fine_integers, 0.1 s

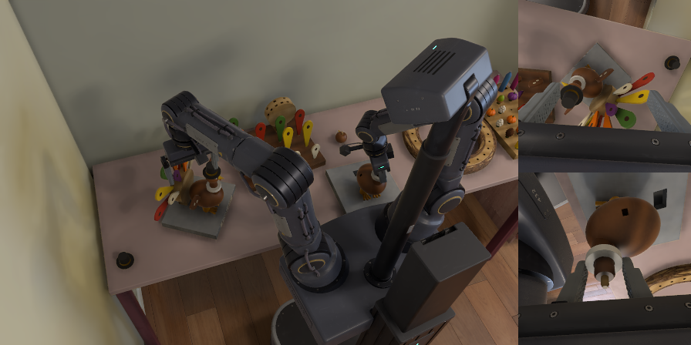R 235 -167 160, -11 -29 -95, 94 -34 0, 43. L 344 381 340, 0 0 -100, 0 100 0, 110. Base. Camera -413 538 1318, 55 -25 -79, -42 -91 0
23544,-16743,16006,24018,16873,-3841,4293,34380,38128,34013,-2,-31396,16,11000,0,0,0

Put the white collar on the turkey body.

23527,-16677,15475,24020,16879,-3830,3328,34378,38110,34018,-3,-31404,10,11000,-8,-4,1
